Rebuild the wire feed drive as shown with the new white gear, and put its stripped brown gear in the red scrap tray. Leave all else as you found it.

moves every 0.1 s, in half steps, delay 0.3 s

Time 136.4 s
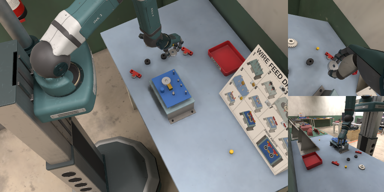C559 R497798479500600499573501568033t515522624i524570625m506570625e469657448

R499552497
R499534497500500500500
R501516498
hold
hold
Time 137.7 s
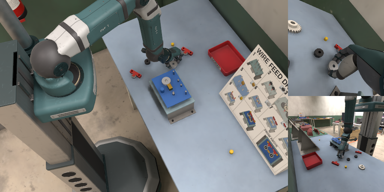C559 R497816479500600500573500568034t515521624i524570625m506571626e471676450

Rt500495500
hold
hold
hold
hold
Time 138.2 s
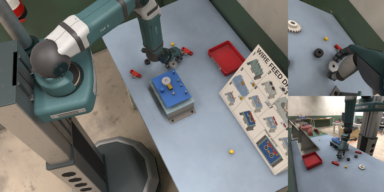C559 R497816479500600500573500568049t515514624i524578625m506579626e471676450

hold
R500480500
R500460500
R500438500
R498426499
R500410500
R499400497
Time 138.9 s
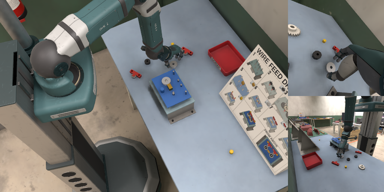C559 R497809479500600500573500568051t515514624i524579625m506580626e471669449

R497400486500502500500
R493408467500504500500
R487436439499508502500
R482466414499512502500
R482488398499516502500
